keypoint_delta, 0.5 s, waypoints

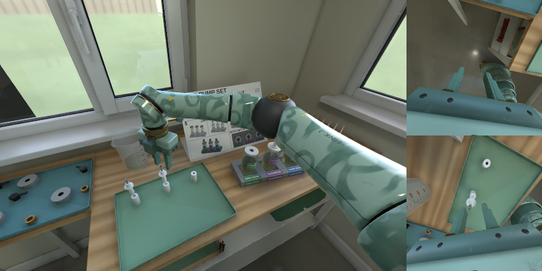R -130 398 379, 0 100 -1, 88 -1 -47, 34. L -495 325 34, -1 100 0, 91 1 40, 46. Base. Head -24 37. Camera 552, 0 60 80, 100 0 0

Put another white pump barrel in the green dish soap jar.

R495500499500500500501500501 L500500500 B500500500 E500500
